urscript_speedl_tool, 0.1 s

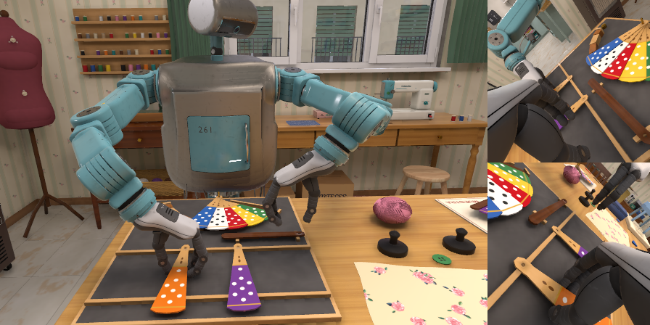R -122 360 486, 0 100 0, 100 0 1, 28, tips 15 21 125, 21 63 125, 4 65 125. L 92 283 535, 0 100 1, 100 0 3, 42, tips 15 -18 124, 21 -75 125, 4 -76 125. Base. Camera 385, 0 30 95, 100 1 0

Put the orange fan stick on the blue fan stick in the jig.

speedl(in_tool([0.000, 0.000, 0.000, 0.00, 0.00, 0.00]), a=5) # right
rq_move(222) # right
set_thumb([0.000, 0.000, 0.000]) # right
set_index([0.000, 0.000, 0.000]) # right
set_middle([0.000, 0.000, 0.000]) # right
speedl(in_tool([0.000, 0.000, 0.000, 0.00, 0.00, 0.00]), a=5) # left
rq_move(141) # left
set_thumb([0.000, 0.000, 0.000]) # left
set_index([0.000, 0.000, 0.000]) # left
set_middle([0.000, 0.000, 0.000]) # left
set_base([0.000, 0.000, 0.00])
